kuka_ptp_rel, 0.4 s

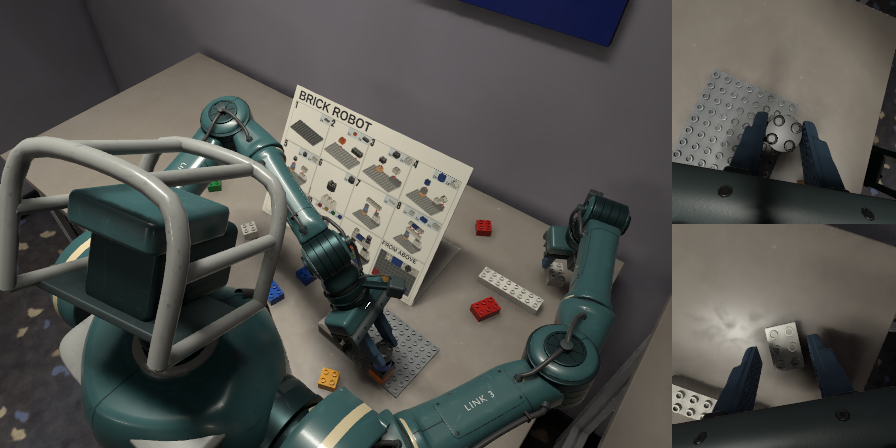R joints 93 29 -96 42 -80 73 -18, 679 -280 48, 25 14 -96, 51 -86 0, 44. L joints 107 10 -96 121 86 -51 34, 280 -132 94, 6 -52 -85, -99 -13 1, 31. Torso joints 261. Base. Camera -72 -341 856, 50 44 -74, 64 -76 -2

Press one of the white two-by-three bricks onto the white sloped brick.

R: PTP_REL {A1 -2.39, A2 -0.41, A3 -0.05, A4 -0.57, A5 -0.27, A6 -2.28, A7 -0.65}
L: PTP_REL {A1 -0.87, A2 -0.40, A3 -1.08, A4 0.01, A5 -1.73, A6 0.42, A7 0.38}
L: GRIP(20.8)
